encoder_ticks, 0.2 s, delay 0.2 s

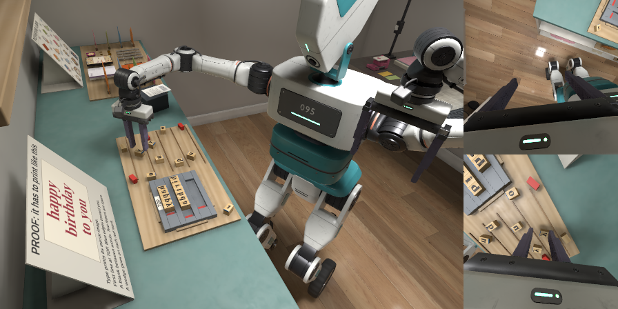R joints 94 76 -87 91 -89 97 -9, 436 -481 73, 0 1 -100, 39 -92 -1, 41. L joints 153 57 -103 110 -42 115 -120, 280 265 335, 0 0 -100, 0 -100 0, 128. Torso joints 264. Base. Camera 928 330 779, -61 -48 -63, -64 76 5
3116,2915,1060,3078,1039,3151,1949,41,3793,2693,878,3298,1573,3356,688,128,264,0,0,2048

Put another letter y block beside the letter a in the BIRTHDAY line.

3094,2933,1054,3069,1028,3121,1949,41,3793,2693,878,3298,1573,3356,688,128,264,0,0,2048
